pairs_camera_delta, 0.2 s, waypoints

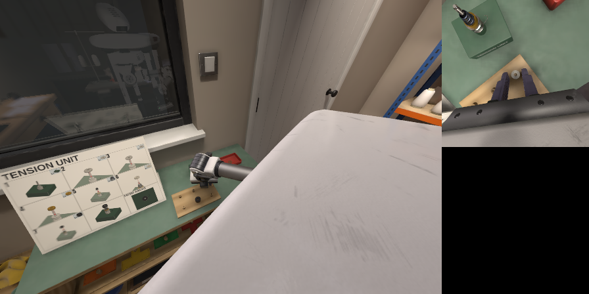R -70 172 701, -1 49 87, 100 -2 2, 27. Base. Camera 609, 0 -78 -62

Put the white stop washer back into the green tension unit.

position x=+0 y=+9 z=+7 | base forward=+0 left=+0 turn_left=+0.0
